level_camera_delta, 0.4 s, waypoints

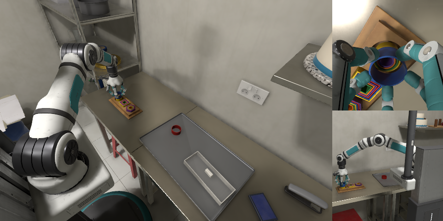R -333 724 930, 0 100 0, 91 0 42, 49, tips 0 -32 146, 30 -10 146, 19 27 146, -20 27 146, -31 -10 146. Base. Camera 1595, 2 69 72, 100 -3 0

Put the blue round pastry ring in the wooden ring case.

R501502498500500500485t500504499i495502498m497495498r503496498l506502498
